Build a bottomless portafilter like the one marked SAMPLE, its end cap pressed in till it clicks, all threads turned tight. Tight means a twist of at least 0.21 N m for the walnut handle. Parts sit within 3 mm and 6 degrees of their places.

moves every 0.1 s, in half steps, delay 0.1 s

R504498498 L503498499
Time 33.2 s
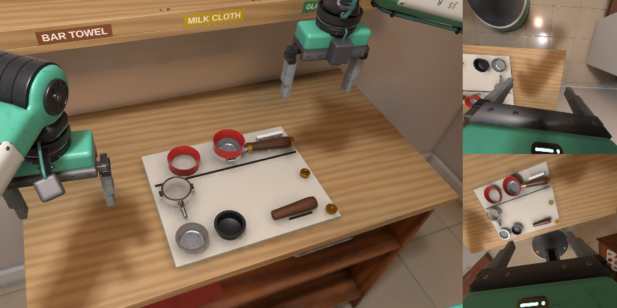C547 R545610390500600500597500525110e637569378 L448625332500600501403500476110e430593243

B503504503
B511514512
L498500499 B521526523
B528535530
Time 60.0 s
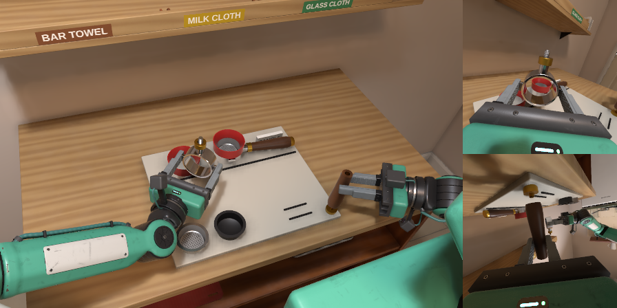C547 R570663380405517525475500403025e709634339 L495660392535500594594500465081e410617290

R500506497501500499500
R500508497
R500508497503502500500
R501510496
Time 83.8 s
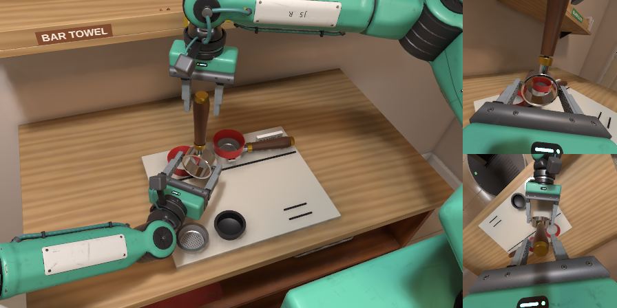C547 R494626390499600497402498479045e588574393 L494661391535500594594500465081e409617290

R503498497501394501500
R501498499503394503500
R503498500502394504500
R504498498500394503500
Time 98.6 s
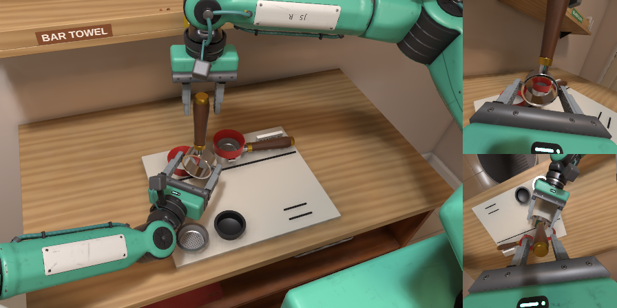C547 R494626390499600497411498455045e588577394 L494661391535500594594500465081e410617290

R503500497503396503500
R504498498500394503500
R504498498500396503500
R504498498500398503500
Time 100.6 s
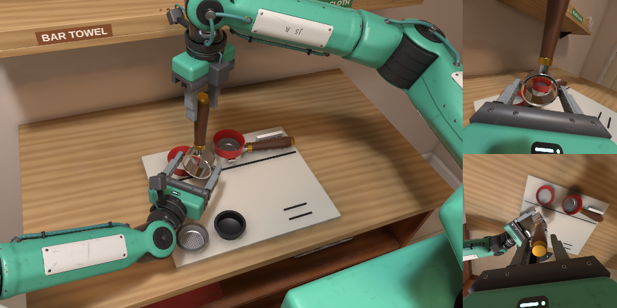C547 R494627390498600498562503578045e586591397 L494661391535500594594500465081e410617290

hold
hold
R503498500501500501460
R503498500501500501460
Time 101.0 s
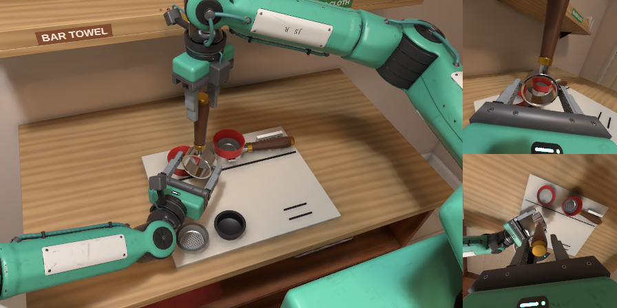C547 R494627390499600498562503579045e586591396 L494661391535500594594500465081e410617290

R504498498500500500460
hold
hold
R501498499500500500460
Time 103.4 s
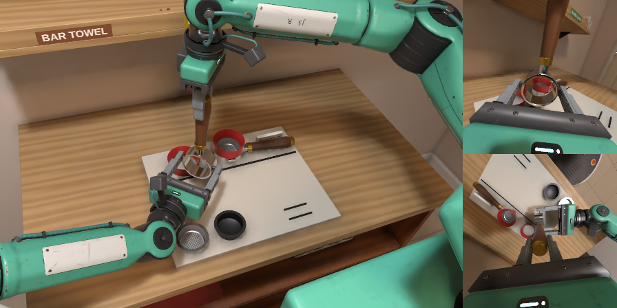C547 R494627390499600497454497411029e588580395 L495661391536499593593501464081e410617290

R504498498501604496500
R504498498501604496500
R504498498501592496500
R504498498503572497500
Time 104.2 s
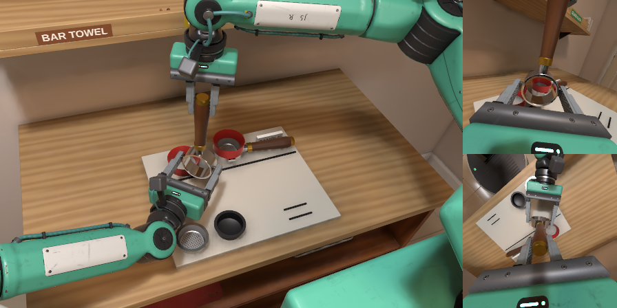C547 R494627390499600497401499516029e588574393 L494661391536499593593500464081e409618290

R504498498500558497500
R504498498500558500500
R504498498500546500500
R503496500500524500500
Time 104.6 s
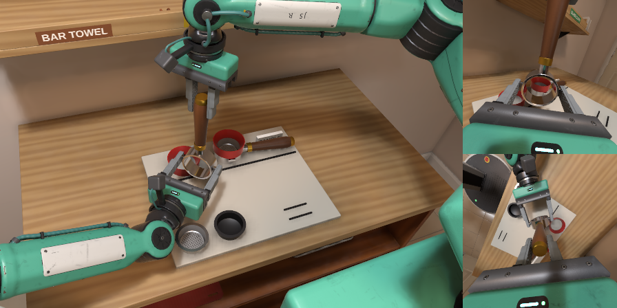C547 R494627390499600498416500553030e588572392 L494661391537500593593500463081e409617290

hold
R503498497500504500500
R504498498
R504498498500502500525
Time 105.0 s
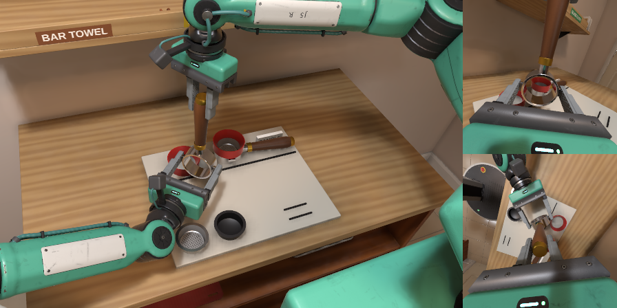C547 R494627390499600498419501558030e588571392 L494661391537500593593500463081e409617290

hold
hold
hold
R501492499
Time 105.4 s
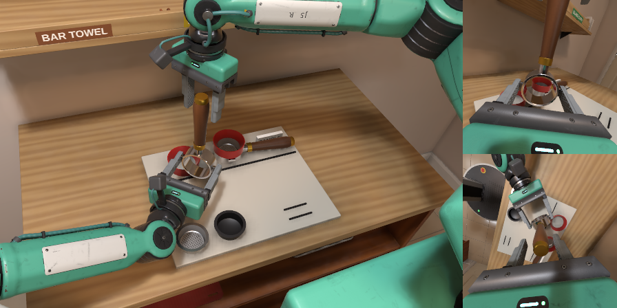C547 R494627390499600497419501559055e588571392 L494661391535500594594500465081e410617290

R501482499
R504466498
R507448498
R519442506
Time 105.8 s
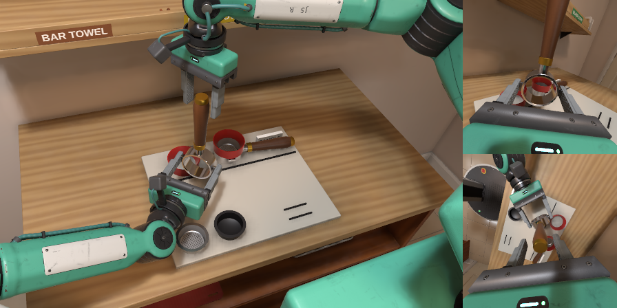C547 R494622390499600497419501559055e588568391 L494661391535500594594500465081e409617290

R535446518
R555462531 L506496500502504504500
R577480546 L508496500505510510500
R591500555 L513496498514520518500
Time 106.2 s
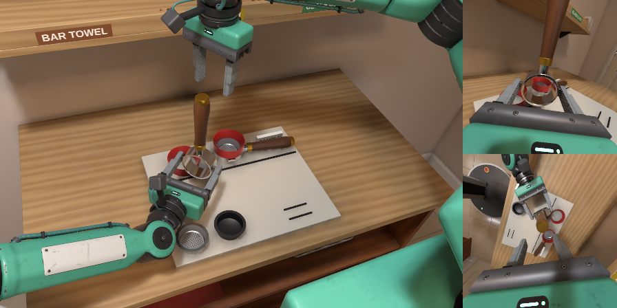C547 R502612395499600498419501559055e599565392 L495661391538500593593502462081e409617290

R599512560 L518496498523532529500
R595516556e583514516 L524496497530542538500e502476515
R582514547e567512509 L525496496535546542500e510456536
R566512538e554512506 L527498494540548545500e518452551
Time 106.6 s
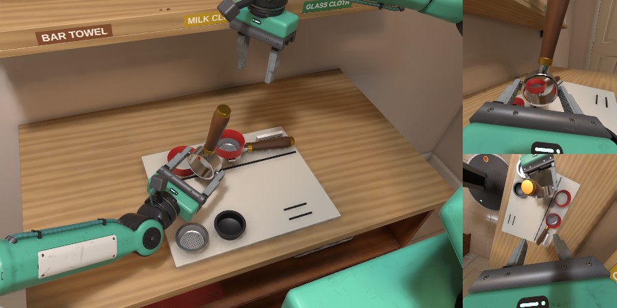C547 R523615408499600497419501559055e618568396 L499661391561495579575533443081e410612292

R545508525 L529500494547550543500e524456562
R528504514 L532502494553548543500e530464565
R513500506 L534504495557540544500e531476561
L534506501556528545500e526478548
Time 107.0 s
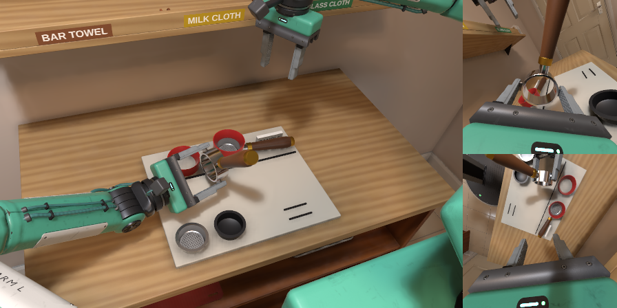C547 R531617414499600497419501559055e624570396 L505662390587497550535575444081e415605305

L534510504552514553500e512488522
L530518506543498560500e498496496
L523524510527482565500
L516522512515472564500
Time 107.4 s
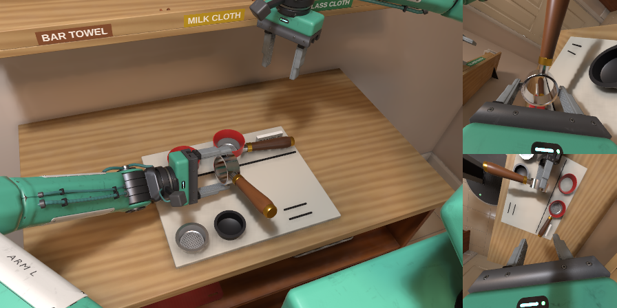C547 R531617414499600497419501559055e623570396 L512666392586519547492597475081e416603305

L510524507500470557500
L503524500490470550500e496578486
L500524500480472549500e512542519
L497524500467474548500e531480561
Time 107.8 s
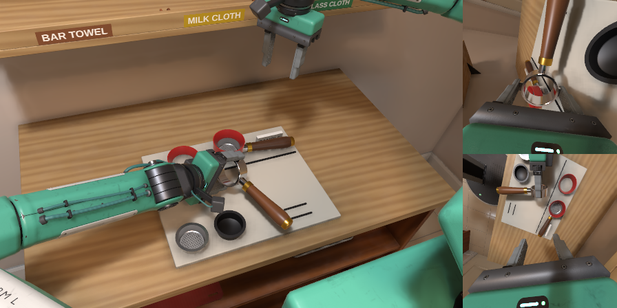C547 R531616414499600498419501559055e623569396 L513672394556553563457584468081e415616302

L499524499454478545500e550430591
L498526496444484541500
L497526494438488536500
L498526493435490533500
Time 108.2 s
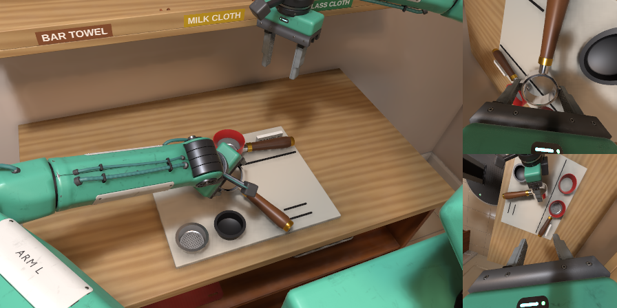C547 R531617414499600497419501559055e623569396 L512678394524587543439548437081e428601322

L498524493442492528500
L500520494451494521500
L501512496464496513500
L503508497478498507518
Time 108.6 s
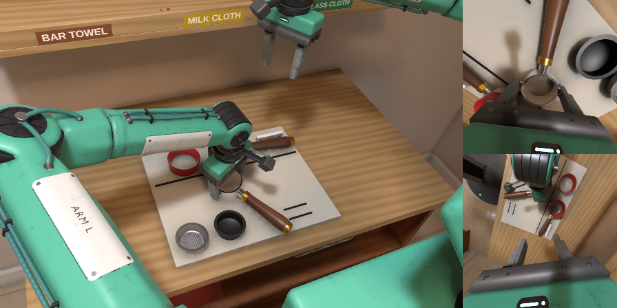C547 R532617414499600497419501559055e623569396 L511684393504600505437506423081e442598336

L501504496490498502500
L501502496
L500500497500500500500
hold
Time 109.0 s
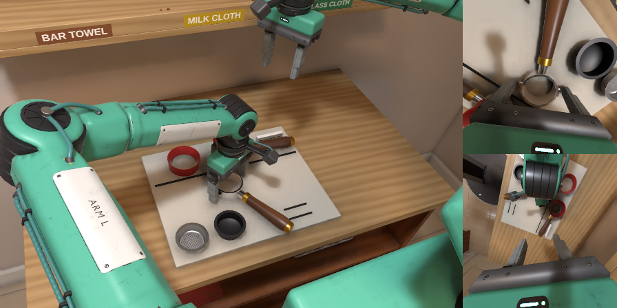C547 R532616414499600498419501559055e624569396 L512685393502600498437500422099e444599337

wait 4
R498498496 L499500499
hold
hold
hold
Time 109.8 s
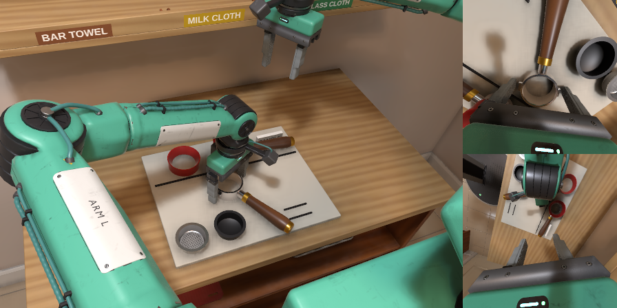C547 R531616413499600497419501559055e623569396 L512686393502600498437500422099e444599337

L500488497
L500474497
L497454494e497474494
L494438486500498500500e489466488
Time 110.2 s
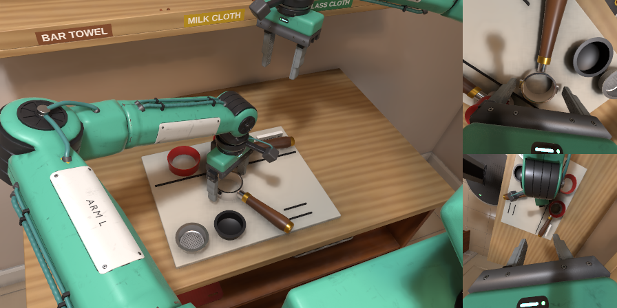C547 R531616414499600497419501559055e623569396 L511680392502600498437500422099e443596336

L486434465500496500500e477460474
L473442443501494501500e460464458
L459458417500492503500e445472442
L451478399500490503487e438478431
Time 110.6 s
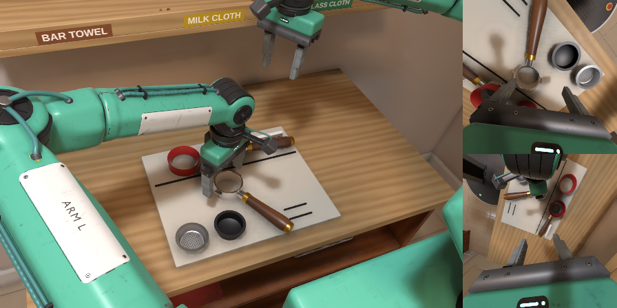C547 R531616413499600497419501559055e623569396 L505668381501600499441500419099e434587326

L449504395500490500500e435496425
L453520400500490500500e443506429
L462532420499492501500
L473536443500494503500
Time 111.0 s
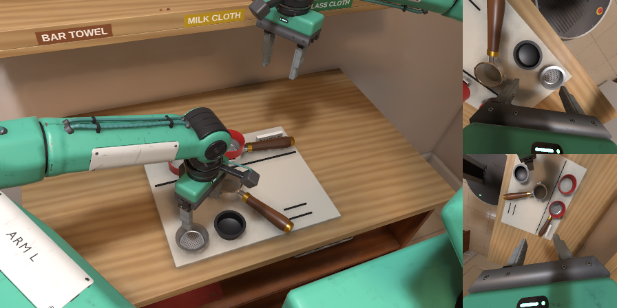C547 R531616413499600498419501559055e623569396 L494673358500600500447500415086e422587311

L486530468
L496520486
L501510496
hold
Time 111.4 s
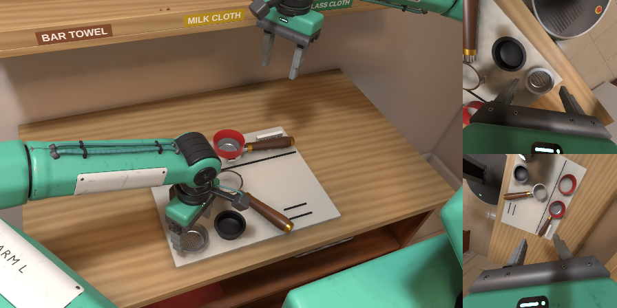C547 R531616413499600497419501559055e623569396 L493677356500600500448500415086e420590309

L501498499
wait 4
L503498500
hold
hold
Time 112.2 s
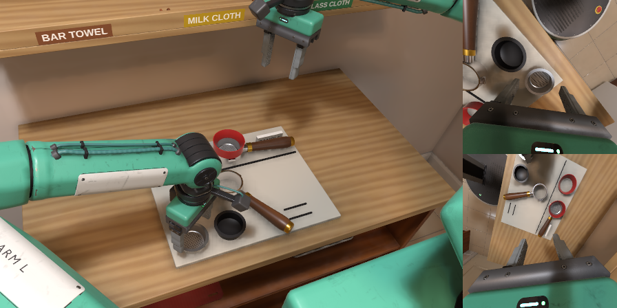C547 R531616413499600497419501559055e623569396 L493677356500600500448499415086e420590309

hold
L501502499
L499508499
L499516499
L500522500
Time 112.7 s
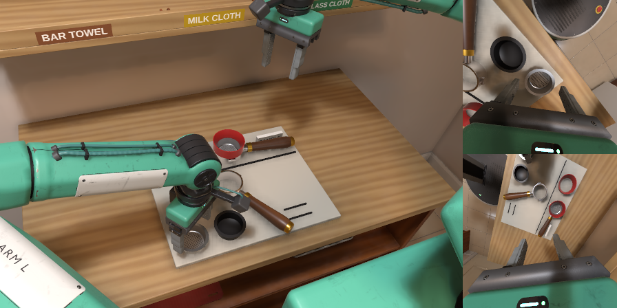C547 R531616413499600498419501559055e623569396 L493680356500600500448499415086e420591309

L501518499
L501510499
L501504499
hold
